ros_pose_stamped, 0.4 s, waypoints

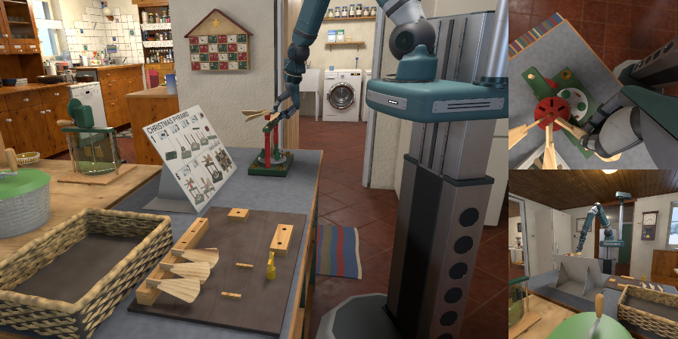R 361 -350 238, 70 -28 -66, -67 6 -74, 0, tips 15 37 124, 20 52 124, 4 52 124. Base. Camera 630 925 479, -13 -93 -34, -99 15 -3
pose: {position: {x: 0.3608, y: -0.3500, z: 0.2377}, orientation: {x: -0.581, y: 0.701, z: -0.364, w: 0.198}}
gripper: {position: 0.0000}
thumb: {thumb_x: 0.0149, thumb_y: 0.0371, thumb_z: 0.1239}
index: {index_x: 0.0204, index_y: 0.0518, index_z: 0.1242}
middle: {middle_x: 0.0040, middle_y: 0.0520, middle_z: 0.1244}
base: {forward: 0.0000, left: 0.0000, turn_left: 0.000}

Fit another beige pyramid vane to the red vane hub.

pose: {position: {x: 0.3609, y: -0.3500, z: 0.2376}, orientation: {x: -0.581, y: 0.701, z: -0.364, w: 0.197}}
gripper: {position: 0.0146}
thumb: {thumb_x: 0.0148, thumb_y: 0.0320, thumb_z: 0.1239}
index: {index_x: 0.0204, index_y: 0.0610, index_z: 0.1252}
middle: {middle_x: 0.0040, middle_y: 0.0617, middle_z: 0.1244}
base: {forward: 0.0001, left: 0.0000, turn_left: 0.000}
